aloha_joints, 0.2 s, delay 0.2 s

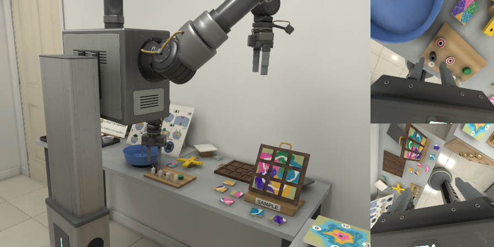R joints 153 43 -128 122 -77 42 -156, 402 -330 1338, 0 0 -100, -72 -70 0, 110. L joints 72 27 -111 114 -69 -27 26, 374 184 882, 1 0 -100, 51 -86 0, 38. Torso joints 884. Base. Camera -545 -888 1415, 70 67 -24, 69 -72 2
[1.249, 0.464, -1.940, 1.988, -1.205, -0.474, 0.456, 0.35, 2.677, 0.754, -2.230, 2.131, -1.342, 0.728, -2.717, 1.00, 0.884, 0.000, 0.000, 0.000]

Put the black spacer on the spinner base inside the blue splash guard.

[1.216, 0.458, -1.944, 1.937, -1.175, -0.488, 0.407, 0.35, 2.676, 0.753, -2.230, 2.130, -1.342, 0.728, -2.718, 1.00, 0.884, 0.000, 0.000, 0.000]
